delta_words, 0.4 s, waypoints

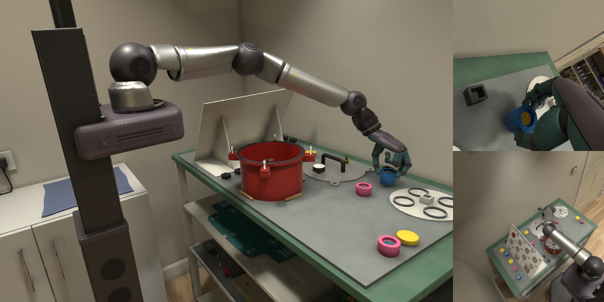R 465 415 879, -5 99 -9, 89 0 -46, 38, tips 15 19 124, 24 72 125, 7 72 126, -9 40 60, -21 39 54. Base. Camera 471, -3 33 94, 100 8 0

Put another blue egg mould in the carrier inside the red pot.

R left 72 up 76 away 21 tipaway 0 close 14t500511498i500495499m500494498r499500497l500501498 B500500500
